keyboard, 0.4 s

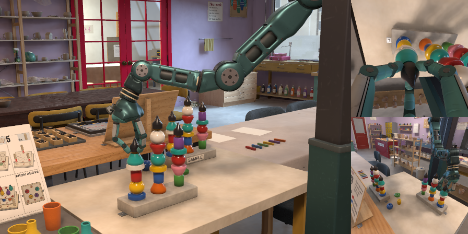R -132 338 1262, 16 99 4, 95 -17 26, 26, tips 0 -22 151, 18 11 152, -18 11 152. Base. Camera 549, 0 19 98, 100 1 0

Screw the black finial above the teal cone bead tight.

> d1 s1 q18 z4 thumb 0 -25 12 index 29 18 20 middle -31 19 22
